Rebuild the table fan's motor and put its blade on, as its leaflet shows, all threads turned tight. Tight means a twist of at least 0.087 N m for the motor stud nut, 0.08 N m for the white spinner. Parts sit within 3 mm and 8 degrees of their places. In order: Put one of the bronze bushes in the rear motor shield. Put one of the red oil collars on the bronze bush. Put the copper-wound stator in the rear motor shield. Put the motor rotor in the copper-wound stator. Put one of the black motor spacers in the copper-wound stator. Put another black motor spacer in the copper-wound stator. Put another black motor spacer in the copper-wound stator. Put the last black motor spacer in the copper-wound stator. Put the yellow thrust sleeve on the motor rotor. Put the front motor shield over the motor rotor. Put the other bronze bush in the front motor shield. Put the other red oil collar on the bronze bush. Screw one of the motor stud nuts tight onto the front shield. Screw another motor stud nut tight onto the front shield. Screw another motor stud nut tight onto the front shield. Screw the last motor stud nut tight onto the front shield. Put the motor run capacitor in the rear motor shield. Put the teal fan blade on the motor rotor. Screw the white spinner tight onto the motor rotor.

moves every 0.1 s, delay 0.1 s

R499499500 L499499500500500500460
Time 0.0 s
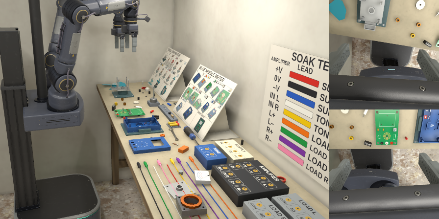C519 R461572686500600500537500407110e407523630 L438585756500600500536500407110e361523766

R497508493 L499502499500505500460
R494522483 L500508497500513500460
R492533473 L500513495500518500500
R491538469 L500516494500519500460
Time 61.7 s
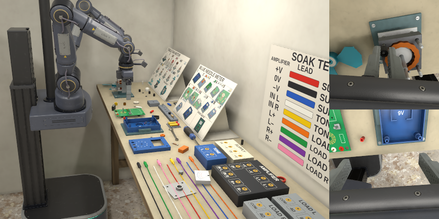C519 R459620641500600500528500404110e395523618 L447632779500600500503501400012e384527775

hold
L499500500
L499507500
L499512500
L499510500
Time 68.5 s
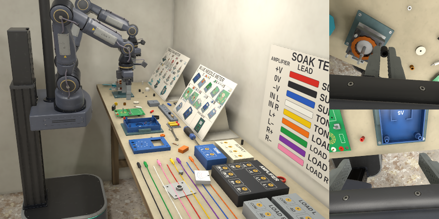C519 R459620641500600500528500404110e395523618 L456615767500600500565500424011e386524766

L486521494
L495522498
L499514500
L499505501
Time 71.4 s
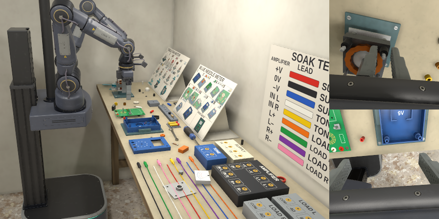C519 R459620641500600500528500404110e395523618 L451636765500600501540501408019e392527767

L499500500
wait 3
L499483500
L499466500
L499455500
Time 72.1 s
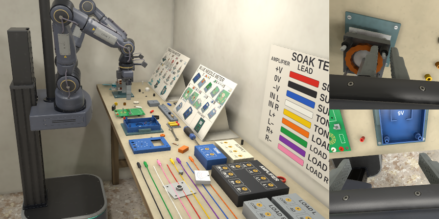C519 R460620641500600500528500404110e395523618 L451634765500600501540501408019e390526767

L501453500500500500505
L511461501
L523477501500501500500
L532502502
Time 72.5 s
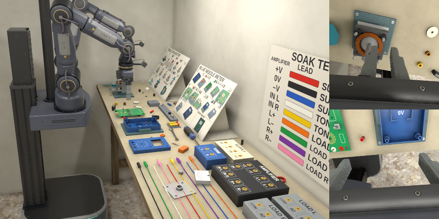C519 R459620641500600500528500404110e395523618 L453616765500600501540501408019e382524767

L535524503500501500500
L536533503
L535534502500501499500
L535534502500502499500
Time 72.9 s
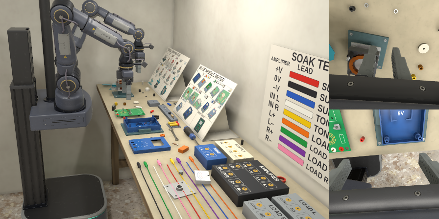C519 R460620641500600500528500404110e395523618 L468622767499600501538501408024e398529766

L536534502
L534533502500501500500
L532531503
L525523502500501499500
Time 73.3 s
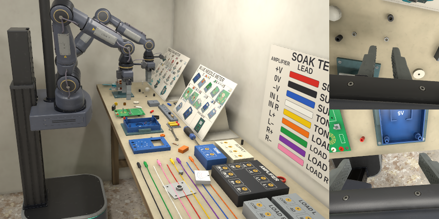C519 R460620641500600500528500404110e395523618 L484637768499600500536501407024e415541765

L518515501
L508507501500501499500
L502503501
hold
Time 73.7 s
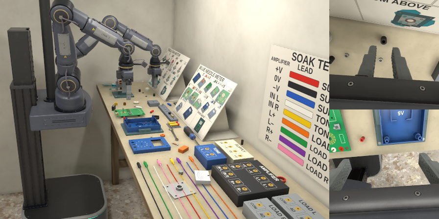C519 R460620641500600500528500404110e395523618 L492645769499600500535501406024e423549765

hold
L498513500
L498526500
L498527501
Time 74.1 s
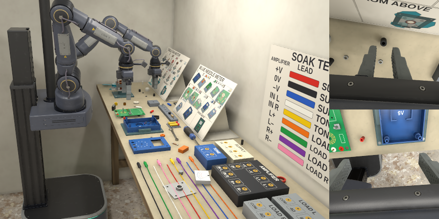C519 R459620641500600500528500404110e395523618 L492647769500600500535500406024e424550765

L499520500
L499511500
hold
hold
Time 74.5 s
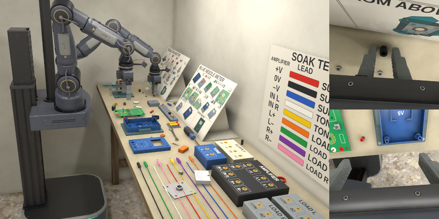C519 R460620641500600500528500404110e395523618 L492657769500600500535501406024e427554765

L498499500500500500476
hold
hold
hold
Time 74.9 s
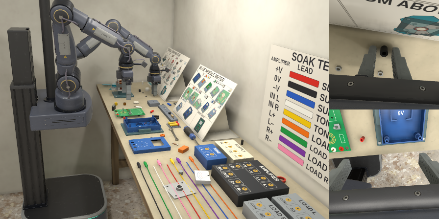C519 R459620641500600500528500404110e395523618 L492657769500600501535501406018e427554765

hold
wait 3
L500481500
L500462500
L499450500
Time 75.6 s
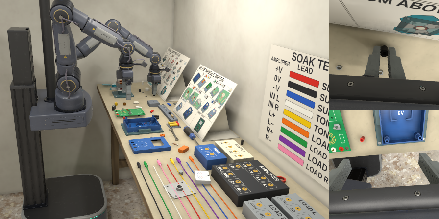C519 R460620641500600500528500404110e395523618 L492654769500600501535501406012e426552765

L496447500
L487448501
L476452503500499500500
L463463505500498500500
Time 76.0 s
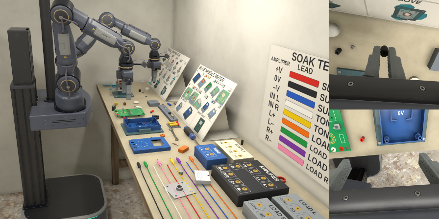C519 R460620641500600500528500404110e395523618 L490632769500600501535500406012e417542765

L454474506
L448478507500499500500
L448480507500498501500
L448480507500498501500
